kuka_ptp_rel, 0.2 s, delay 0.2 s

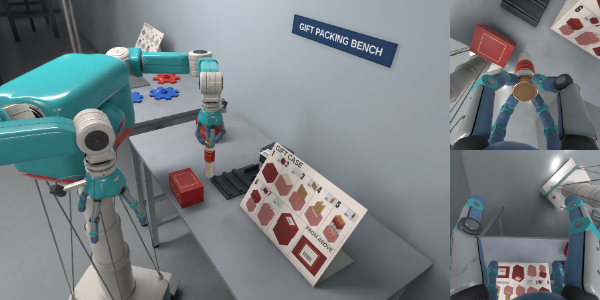R joints 126 100 -115 122 -67 86 129, 338 -397 387, -1 1 -100, 0 100 1, 126, tips 0 -73 123, 72 0 123, 0 72 123, -72 0 123. L joints 86 33 -65 90 -89 97 100, 454 66 314, 0 -1 -100, 90 43 -1, 29, tips 0 21 123, 21 0 123, 0 -21 123, -21 0 123. Torso joints 607. Base. Camera 671 -862 916, -14 82 -56, 98 20 4

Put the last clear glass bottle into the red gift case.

R: PTP_REL {A1 -0.11, A2 -0.07, A3 -0.06, A4 -0.22, A5 -0.01, A6 -0.08, A7 -0.20}
L: PTP_REL {A1 -2.59, A2 7.60, A3 1.39, A4 8.01, A5 1.26, A6 0.09, A7 4.61}
L: GRIP(14.0)
